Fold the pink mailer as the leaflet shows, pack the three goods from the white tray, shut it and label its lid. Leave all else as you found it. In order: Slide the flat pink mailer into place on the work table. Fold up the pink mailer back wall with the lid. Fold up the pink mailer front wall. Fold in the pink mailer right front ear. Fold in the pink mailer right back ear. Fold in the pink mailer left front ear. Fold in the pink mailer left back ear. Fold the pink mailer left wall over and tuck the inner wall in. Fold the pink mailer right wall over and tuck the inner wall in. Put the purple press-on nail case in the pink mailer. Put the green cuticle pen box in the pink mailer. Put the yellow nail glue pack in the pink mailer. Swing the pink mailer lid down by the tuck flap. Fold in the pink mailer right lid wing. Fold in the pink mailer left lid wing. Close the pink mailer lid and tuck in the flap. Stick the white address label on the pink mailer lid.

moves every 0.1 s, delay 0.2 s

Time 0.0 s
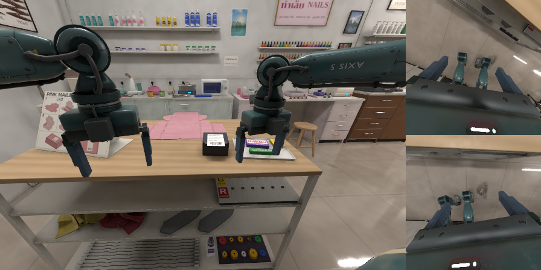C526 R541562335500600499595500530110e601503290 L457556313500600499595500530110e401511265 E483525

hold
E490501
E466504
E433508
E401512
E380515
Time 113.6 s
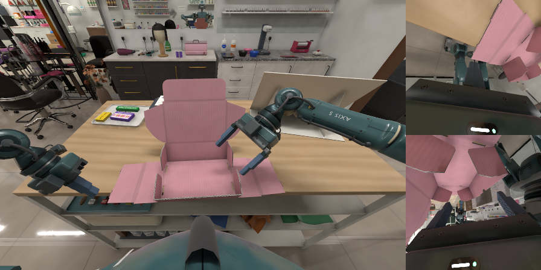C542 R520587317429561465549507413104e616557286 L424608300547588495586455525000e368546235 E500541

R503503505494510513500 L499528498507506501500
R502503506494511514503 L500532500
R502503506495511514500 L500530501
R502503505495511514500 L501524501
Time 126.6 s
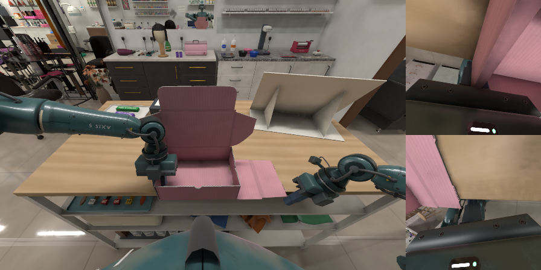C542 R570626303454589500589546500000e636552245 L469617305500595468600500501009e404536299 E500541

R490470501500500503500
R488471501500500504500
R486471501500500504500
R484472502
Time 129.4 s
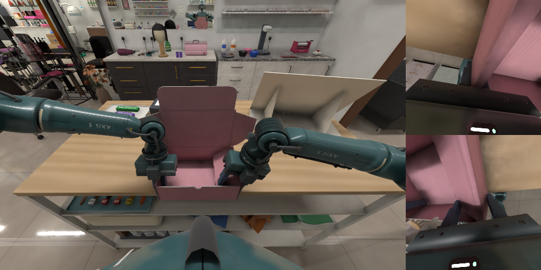C542 R523610309475597500597525501054e610563290 L469617305500595468600500501009e404535299 E500541

R508503500500500487460
R504500500500500493460
R501499500500500498467
hold
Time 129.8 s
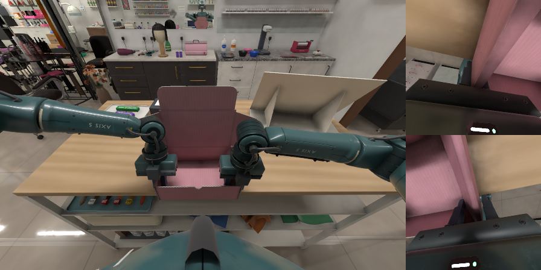C542 R527613309498600500600502501033e602562297 L469617305501595468600500501009e404535299 E500541

hold
hold
R500501500499500498500
hold
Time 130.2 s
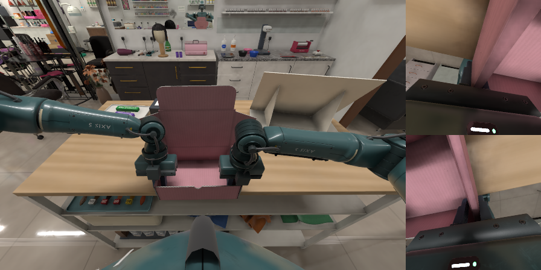C542 R527612309499600501600501501023e602561297 L469617305501595468600500501009e404535299 E500541

hold
hold
hold
hold
hold
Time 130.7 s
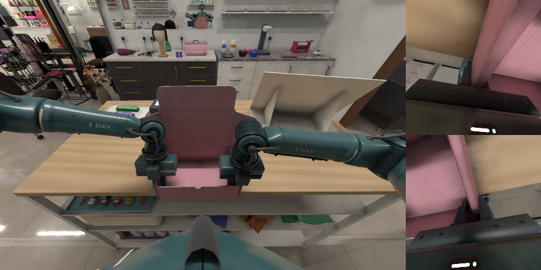C542 R527612308499600501600501501022e602561297 L469617305500595467600500501009e404535299 E500541

hold
hold
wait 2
R500499501
hold
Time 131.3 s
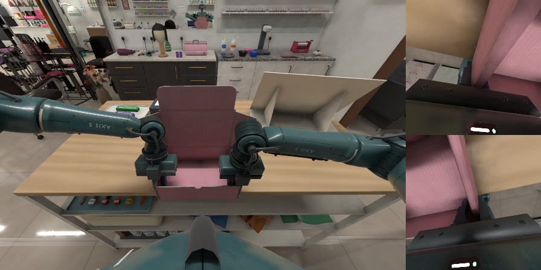C542 R527612308499600501600501501022e602561297 L469617305500595467600500501009e404535299 E500541

hold
R500500500
hold
hold
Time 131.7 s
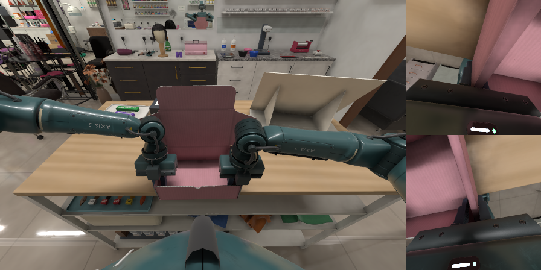C542 R527612308499600500600501501021e602561297 L469617305501595467600500501009e404535299 E500541

hold
hold
hold
hold
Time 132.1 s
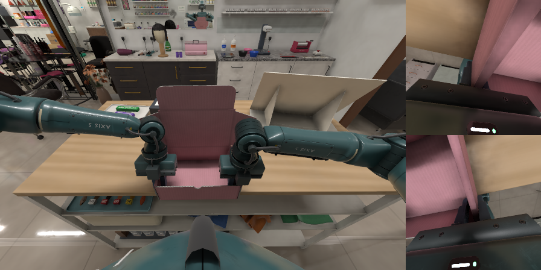C542 R527612308499600500600501501020e602561297 L469617305501595467600499501009e404535299 E500541

R499499501
R499498501
hold
hold
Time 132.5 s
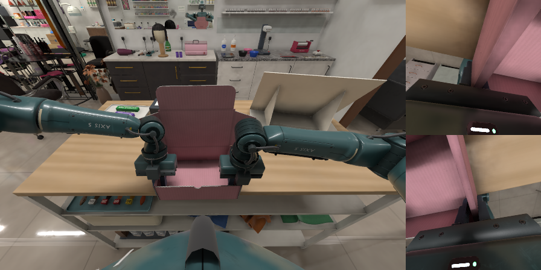C542 R527612308500600500600500501019e602561297 L469617305501594467600499501009e404535299 E500541

hold
hold
hold
hold
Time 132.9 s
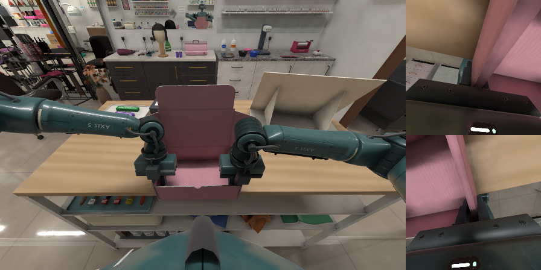C542 R527611308500600500600500501018e602561297 L469617305501594467600499501009e404535299 E500541

hold
hold
hold
hold
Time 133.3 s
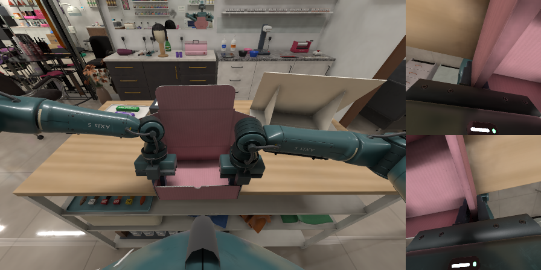C542 R527611308500600500600500501017e602561297 L469617305501594467600499501009e404535299 E500541

hold
hold
hold
hold
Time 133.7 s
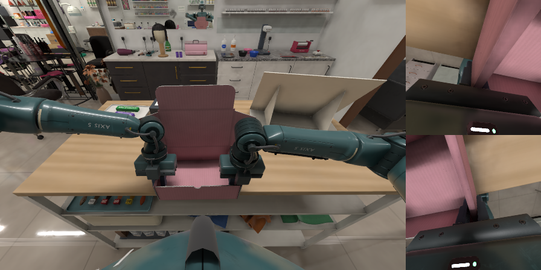C542 R527611308500600500600500501016e602561297 L469617305501594467600499501009e404535299 E500541

R496502501500500500512
R494504501500500500513
R495508502
R497512502
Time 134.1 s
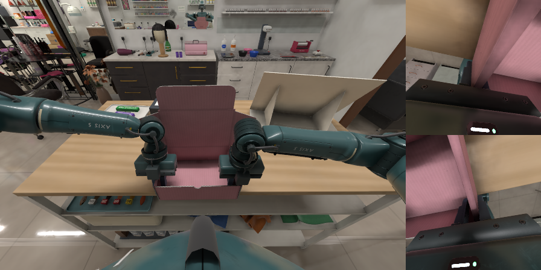C542 R527612308500600500600500501025e601561297 L469617305500595467600500501009e404535299 E500541

R498511503
R499508503500500500470
R500505502
R501502501
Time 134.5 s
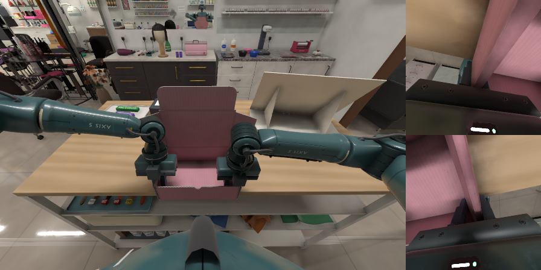C542 R526615309500600500600500501030e600563298 L469617305500595467600500501009e404535299 E500541

R501501501
R501501501
hold
hold
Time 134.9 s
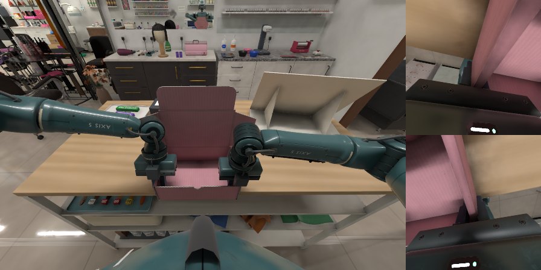C542 R527616309500600500600500501014e601563297 L468617305500595467600500501009e404535299 E500541

hold
R496501499493500500497
R497501497486500500500
R497501496482501500500
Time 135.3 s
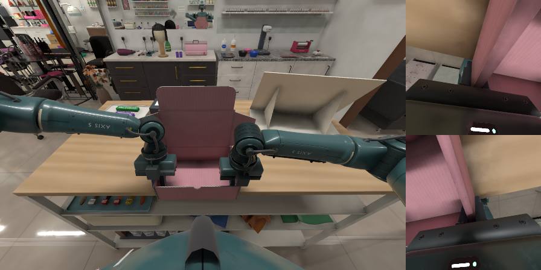C541 R528616310500600499600500501009e602563297 L468617305500594467600500501009e404535299 E500541

R497500497482501500506
R496499497481501500500
R496500497483501500500
R497504499489501500500
